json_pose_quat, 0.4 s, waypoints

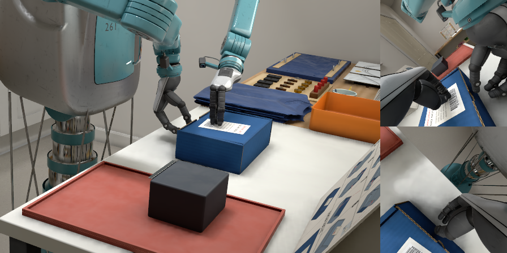R 361 -22 848, 75 1 -67, -67 -1 -75, 15, tips 15 31 125, 21 62 125, 4 62 125. L 443 -23 885, 7 -26 -96, -21 94 -27, 0, tips 11 -47 121, 20 -47 124, 2 -50 125. Base. Camera 863 -1189 1281, -36 87 -32, 91 41 9
{"right": {"position": [0.361, -0.022, 0.848], "rotation": [0.291, -0.650, 0.641, -0.287], "gripper": 0.015, "thumb": [0.015, 0.031, 0.125], "index": [0.021, 0.062, 0.125], "middle": [0.004, 0.062, 0.125]}, "left": {"position": [0.443, -0.023, 0.885], "rotation": [0.019, -0.109, 0.985, -0.133], "gripper": 0.000, "thumb": [0.011, -0.047, 0.121], "index": [0.020, -0.047, 0.124], "middle": [0.002, -0.050, 0.125]}, "base": [0.000, 0.000, 0.000]}

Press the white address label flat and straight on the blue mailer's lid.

{"right": {"position": [0.360, -0.023, 0.848], "rotation": [0.291, -0.650, 0.641, -0.286], "gripper": 0.016, "index": [0.021, 0.063, 0.125]}, "left": {"position": [0.425, -0.021, 0.881], "rotation": [0.014, -0.107, 0.986, -0.128], "thumb": [0.017, -0.064, 0.112], "index": [0.020, -0.034, 0.118], "middle": [0.004, -0.043, 0.121]}, "base": [0.000, -0.001, 0.000]}
